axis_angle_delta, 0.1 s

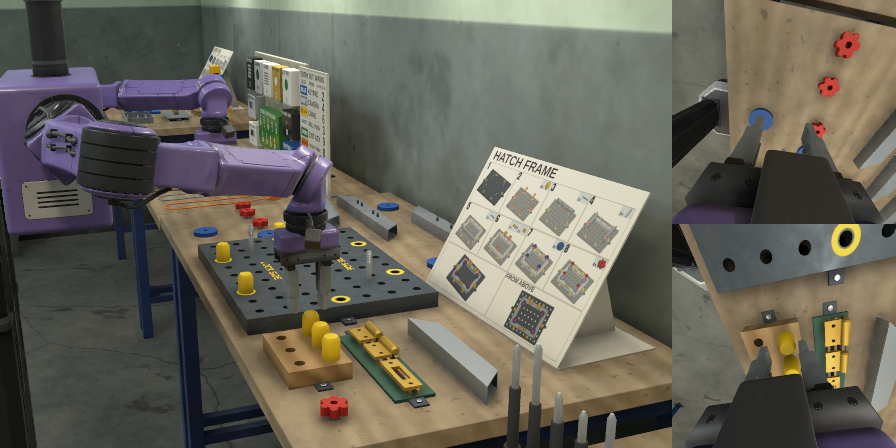R 414 -361 903, 0 0 -100, 100 4 0, 40. L 400 415 941, 0 0 -100, 100 2 0, 55. Base. Camera 98 -1551 1384, 28 92 -27, 95 -30 -1

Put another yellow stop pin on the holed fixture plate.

right position: 0.0 -0.1 -0.2; rotation: -0.69 -0.71 -0.14 0.1
left position: 0.0 0.0 0.0
base: 0.0 0.0 0.0
